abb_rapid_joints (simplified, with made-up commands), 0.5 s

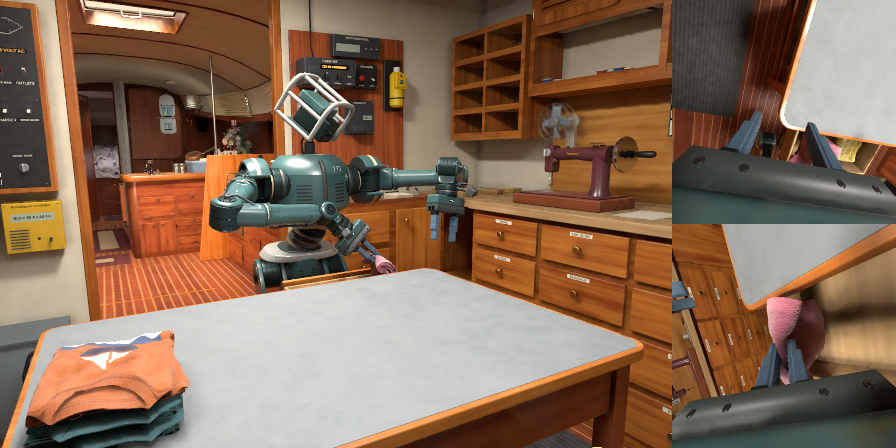R joints 80 30 -96 126 -130 47 114, 358 73 830, 25 68 -69, 1 -72 -70, 12. L joints 91 58 -82 105 94 -86 52, 474 240 899, 14 -18 -97, 7 -98 19, 60. Torso joints 272. Base. Camera 1568 -624 1165, -89 42 -16, 43 90 -2
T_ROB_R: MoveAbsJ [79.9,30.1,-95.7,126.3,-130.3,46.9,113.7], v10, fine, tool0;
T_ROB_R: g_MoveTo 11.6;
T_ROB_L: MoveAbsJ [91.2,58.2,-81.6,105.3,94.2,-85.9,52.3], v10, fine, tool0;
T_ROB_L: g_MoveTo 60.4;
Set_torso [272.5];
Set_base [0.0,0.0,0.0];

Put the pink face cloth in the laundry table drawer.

T_ROB_R: MoveAbsJ [76.6,31.9,-96.9,126.0,-133.7,45.0,112.6], v50, fine, tool0;
T_ROB_R: g_MoveTo 6.4;
